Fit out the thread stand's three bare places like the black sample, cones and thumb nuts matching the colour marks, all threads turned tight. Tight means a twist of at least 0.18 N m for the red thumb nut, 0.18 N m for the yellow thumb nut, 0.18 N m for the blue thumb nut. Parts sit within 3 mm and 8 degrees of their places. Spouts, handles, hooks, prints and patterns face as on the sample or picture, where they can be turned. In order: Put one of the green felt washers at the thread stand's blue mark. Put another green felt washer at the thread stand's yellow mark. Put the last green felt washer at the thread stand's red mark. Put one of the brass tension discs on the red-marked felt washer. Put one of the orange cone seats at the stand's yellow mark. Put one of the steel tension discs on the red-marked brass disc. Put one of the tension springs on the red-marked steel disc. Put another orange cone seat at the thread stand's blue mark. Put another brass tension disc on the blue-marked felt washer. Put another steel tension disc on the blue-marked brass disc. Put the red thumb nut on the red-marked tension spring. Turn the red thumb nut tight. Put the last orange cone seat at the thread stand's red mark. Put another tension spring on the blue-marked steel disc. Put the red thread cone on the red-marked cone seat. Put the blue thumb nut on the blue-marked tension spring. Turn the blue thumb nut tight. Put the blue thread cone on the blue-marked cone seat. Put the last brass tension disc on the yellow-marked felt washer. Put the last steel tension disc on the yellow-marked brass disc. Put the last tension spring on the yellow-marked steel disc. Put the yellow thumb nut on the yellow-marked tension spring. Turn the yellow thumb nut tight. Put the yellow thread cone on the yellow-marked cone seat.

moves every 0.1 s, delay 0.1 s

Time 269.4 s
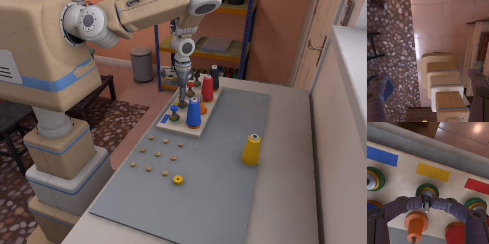C537 R502642470500600500509500600008t500485629i500510630e513534431 L383607567500600500594500465126t500575646i500426647e336524540

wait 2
Rt500502499i500496498
R499497499t500501500i500499500
Rt500498500i500502500
R499495499t500496500i500504500
R499488499t500490500i500512500
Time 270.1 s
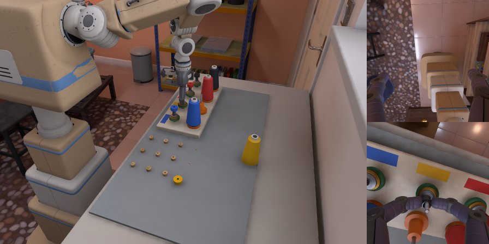C537 R502642470500600501509499600011t500484630i500512631e513534431 L383607567500600500594500465126t500575646i500426647e336524540

R498478499t500486500i500516500
R498466499499500500500t500491500i500512500
R500457498t500497500
R508456489499499499500t500500501
R516461478499498500500t500501500
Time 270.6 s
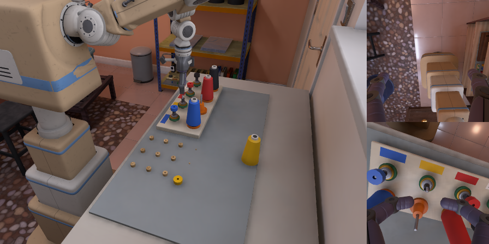C537 R503626469500600500509500600038t500472630i500527630e510527425 L383607568500600500594500465126t500575646i500426647e336524540

R523474467499497500500e490496461
R527487458499496500500e487497461
R526496453499496500500e484494466
R523500451499496500500e482491471
R519504449499495499500
